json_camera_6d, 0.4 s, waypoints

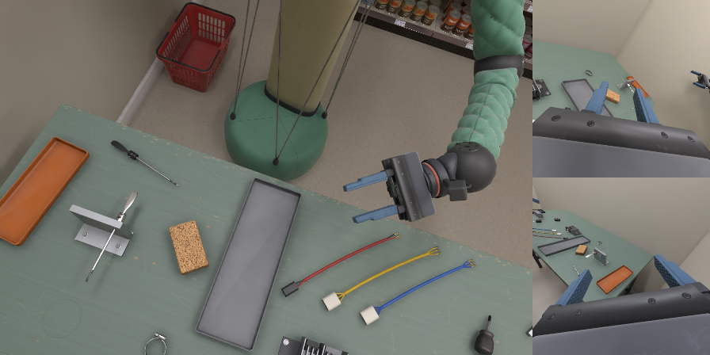R -554 -381 641, 24 96 -15, -80 11 -59, 110. L 154 43 618, -96 29 -7, -29 -96 2, 45. Camera 847, 11 -41 -91
{"right": {"position": [-0.554, -0.381, 0.641], "rotation": [0.551, -0.260, -0.793, -0.800, 0.109, -0.591], "gripper": 0.110}, "left": {"position": [0.154, 0.043, 0.618], "rotation": [0.061, -0.039, -0.997, -0.290, -0.957, 0.019], "gripper": 0.045}}

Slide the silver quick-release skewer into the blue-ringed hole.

{"right": {"position": [-0.555, -0.381, 0.641], "rotation": [0.551, -0.261, -0.793, -0.799, 0.108, -0.591], "gripper": 0.110}, "left": {"position": [-0.005, 0.047, 0.660], "rotation": [-0.103, 0.132, -0.986, -0.578, -0.815, -0.048], "gripper": 0.044}}
